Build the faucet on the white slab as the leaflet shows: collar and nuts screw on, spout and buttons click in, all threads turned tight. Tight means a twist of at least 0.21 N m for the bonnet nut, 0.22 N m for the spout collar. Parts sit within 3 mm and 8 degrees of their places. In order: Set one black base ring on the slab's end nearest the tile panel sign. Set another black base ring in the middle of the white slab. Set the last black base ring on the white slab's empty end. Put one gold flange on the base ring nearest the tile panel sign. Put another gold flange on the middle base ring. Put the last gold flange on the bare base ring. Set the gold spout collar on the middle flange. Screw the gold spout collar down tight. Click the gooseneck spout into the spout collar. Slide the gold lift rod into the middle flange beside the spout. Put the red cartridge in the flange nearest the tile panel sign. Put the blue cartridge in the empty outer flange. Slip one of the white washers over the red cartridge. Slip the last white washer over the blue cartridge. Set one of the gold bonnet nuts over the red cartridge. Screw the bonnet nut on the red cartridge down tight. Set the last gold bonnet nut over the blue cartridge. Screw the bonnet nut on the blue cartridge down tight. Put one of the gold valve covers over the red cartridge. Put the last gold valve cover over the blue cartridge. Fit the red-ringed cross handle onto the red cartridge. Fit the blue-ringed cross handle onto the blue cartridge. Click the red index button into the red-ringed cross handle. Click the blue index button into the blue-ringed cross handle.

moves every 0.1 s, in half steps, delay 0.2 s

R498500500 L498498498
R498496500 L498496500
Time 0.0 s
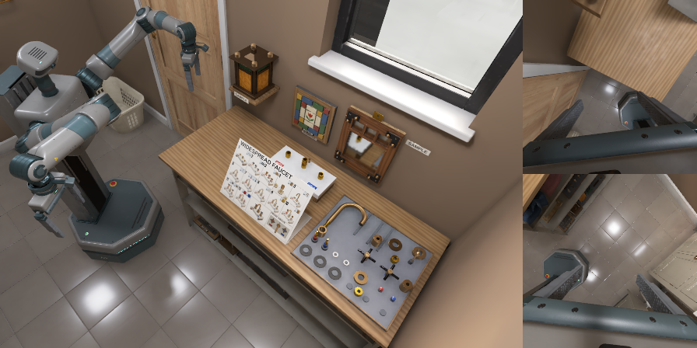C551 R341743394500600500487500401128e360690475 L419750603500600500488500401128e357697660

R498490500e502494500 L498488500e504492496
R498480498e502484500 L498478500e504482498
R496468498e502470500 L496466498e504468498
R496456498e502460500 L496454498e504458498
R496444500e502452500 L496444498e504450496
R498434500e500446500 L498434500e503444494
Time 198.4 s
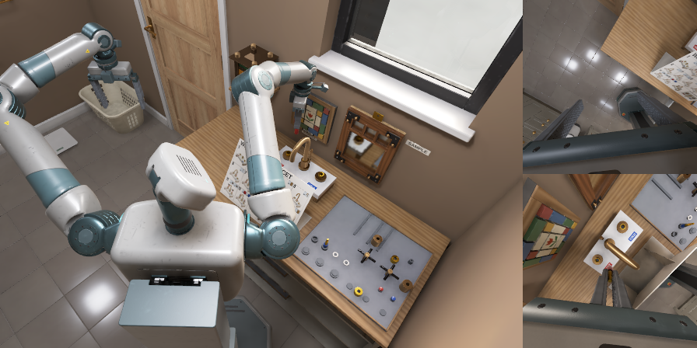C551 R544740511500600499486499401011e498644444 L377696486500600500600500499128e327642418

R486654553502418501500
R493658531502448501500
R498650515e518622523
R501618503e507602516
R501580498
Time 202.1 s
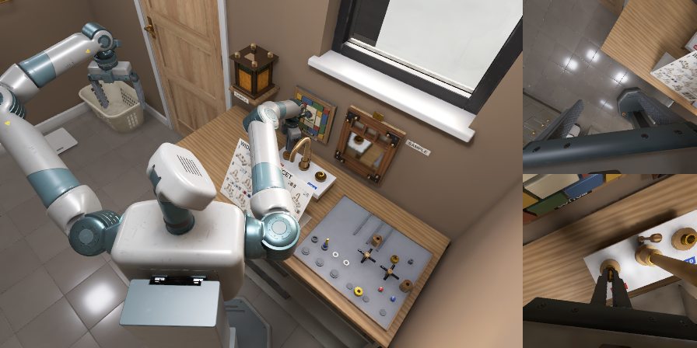C551 R540793525500600500528500404011e504688457 L377696486500600500600500499128e327643418

hold
R502500497500500500515
hold
R502500497
hold
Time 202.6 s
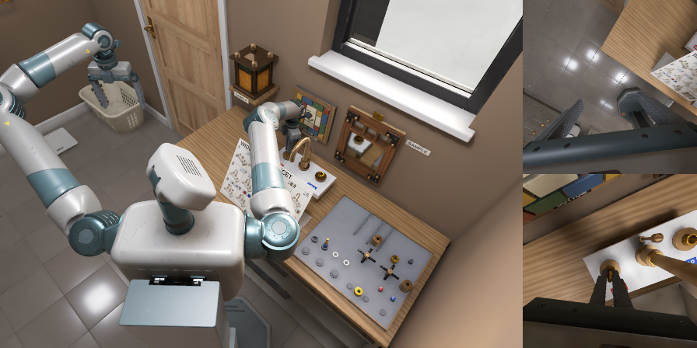C551 R540794525500600500528500404026e504688457 L377696486500600500600500499128e327643418

R500492496
R502464497
R502430497500504500500
R506390487500520500500
R507364474500540500500
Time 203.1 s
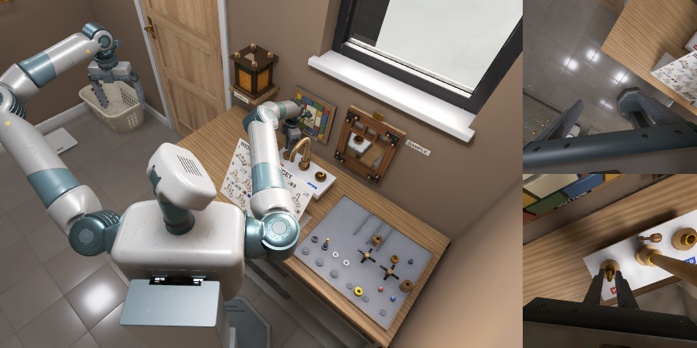C551 R540792525500600500528500404026e504688457 L377696486500600500600500499128e327643418

R512354454500570500500
R518356441500594500500
R522358431500610500500
R525360426500616500500
R525364426499618502500
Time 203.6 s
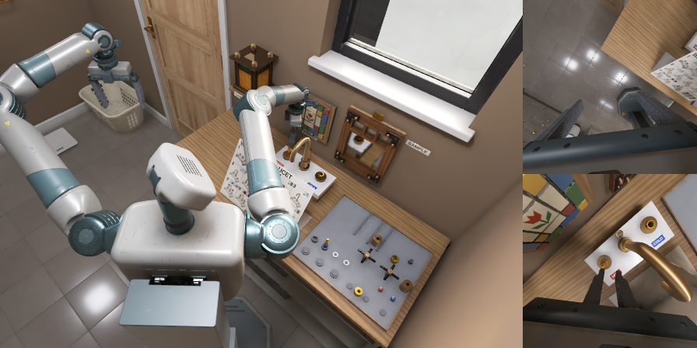C551 R542766518500600501490501400026e497670453 L377696486500600500600500499128e327643418

R523374425499620502500
R523402425497620501500
R523434425497620501500
R525464426497620501500e479478485
R525482426500620500500e494462482
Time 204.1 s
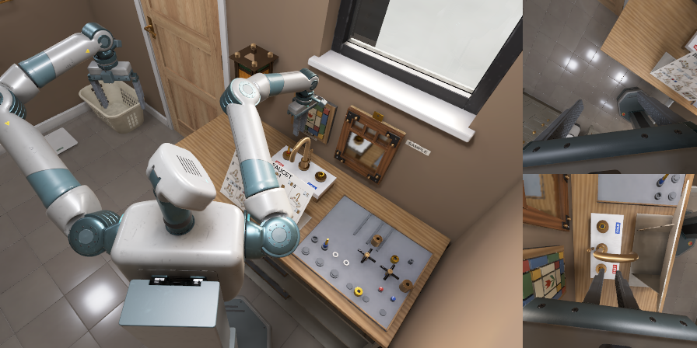C551 R546742504500600501421500439026e488654447 L377696486500600500600500499128e328643418

R527492427500620500500e507446478
R523498425500620500500e507452481
R523502425498620499500e511458483
R523506425497620501500e510466485
R523508425497618501500e510472487
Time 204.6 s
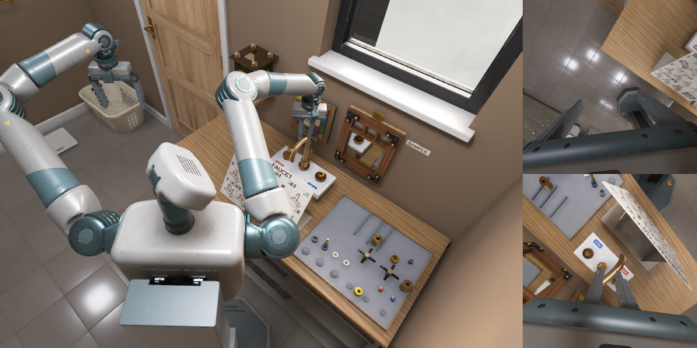C551 R551739490500600501401500516026e485646442 L377696486500600500600500499128e328642418

R525510426500620500500e515470488
R525510426500620500500e507482493
R525510426500620500500e502492497
R523510425500620500500e505490496
R523510425498620499500e503498499
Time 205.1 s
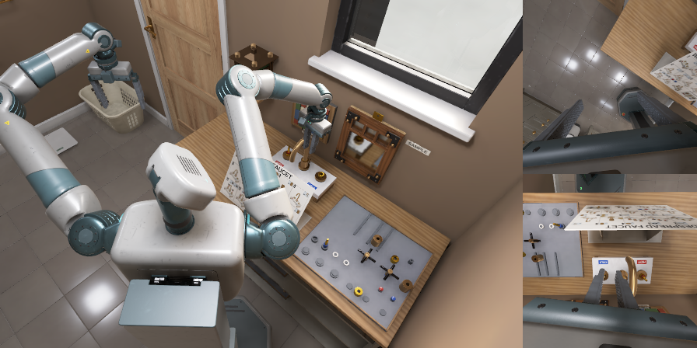C551 R555741476500600500444500583026e487639439 L377696486500600500600500499128e328642418

R523510425498620499500e501506503
R525510426498620499500
R523510425500618500500
R524510428500618500500
R525510426500620500500e502526515
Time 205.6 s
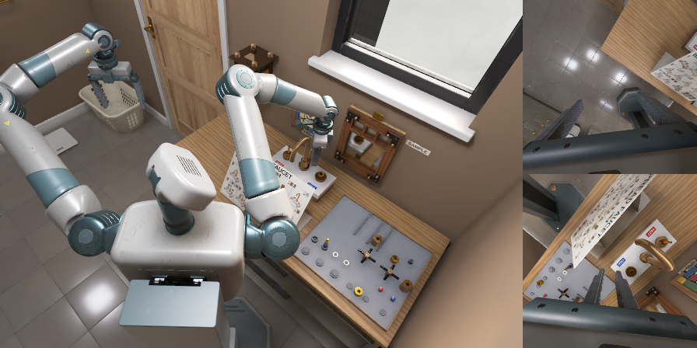C551 R559743460500600500530500595026e486639438 L377696486500600500600500499128e328642418

R525510426499620502500e507524516
R525510426499620502500e510524518
R525510426500620500500e510526518
R525510426500620500500e512526519
R523514425500620500500e516528519
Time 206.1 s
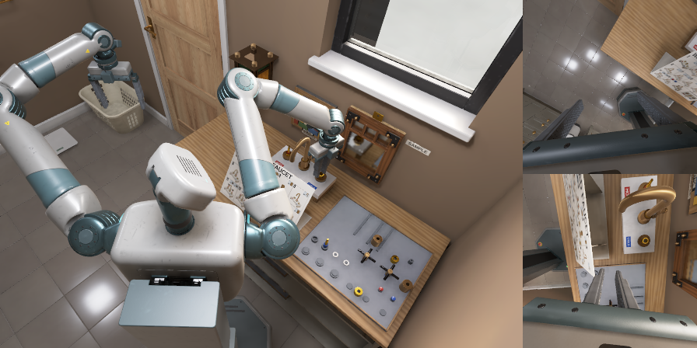C551 R563745448500600500586500551026e487642440 L377696486500600500600500499128e328642418

R523524425500620500500e524532522
R523538425499618502500e531540529
R525560426499618502500e541554537
R525580426499618502500e552566542
R525596426498620499500e561578543
